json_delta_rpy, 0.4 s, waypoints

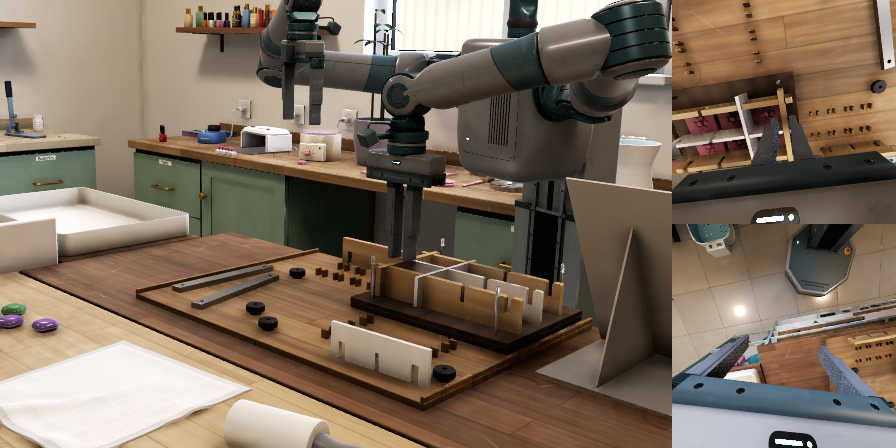R 468 -232 273, 0 0 -100, 0 100 0, 128. L 532 309 97, 0 0 -100, 33 -94 0, 20. Base. Camera 1249 1432 425, -46 -87 -21, -89 46 3

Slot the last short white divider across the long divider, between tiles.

{"right": {"position": {"x": 0.0, "y": 0.1, "z": 0.0}, "rotation": {"roll": 0.0, "pitch": -0.1, "yaw": 0.0}}, "left": {"position": {"x": 56.1, "y": 64.6, "z": 32.1}, "rotation": {"roll": -0.1, "pitch": 0.0, "yaw": -21.5}}}
